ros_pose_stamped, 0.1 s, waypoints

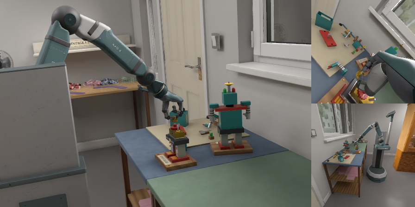R 175 -535 160, 1 -5 -100, 18 -98 5, 2, tips 18 34 106, 19 57 108, 6 45 63. Base. Camera -1180 -80 557, 94 -26 -22, -29 -96 -8
pose: {position: {x: 0.1750, y: -0.5354, z: 0.1604}, orientation: {x: 0.996, y: 0.089, z: 0.004, w: 0.023}}
gripper: {position: 0.0021}
thumb: {thumb_x: 0.0182, thumb_y: 0.0336, thumb_z: 0.1063}
index: {index_x: 0.0192, index_y: 0.0569, index_z: 0.1081}
middle: {middle_x: 0.0063, middle_y: 0.0446, middle_z: 0.0629}
base: {forward: 0.0000, left: 0.0000, turn_left: 0.000}

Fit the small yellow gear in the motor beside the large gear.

pose: {position: {x: 0.1456, y: -0.5345, z: 0.1638}, orientation: {x: 0.995, y: 0.102, z: 0.004, w: 0.019}}
gripper: {position: 0.0003}
thumb: {thumb_x: 0.0187, thumb_y: 0.0421, thumb_z: 0.1021}
index: {index_x: 0.0205, index_y: 0.0478, index_z: 0.1029}
middle: {middle_x: 0.0064, middle_y: 0.0446, middle_z: 0.0628}
base: {forward: 0.0001, left: 0.0000, turn_left: -0.001}
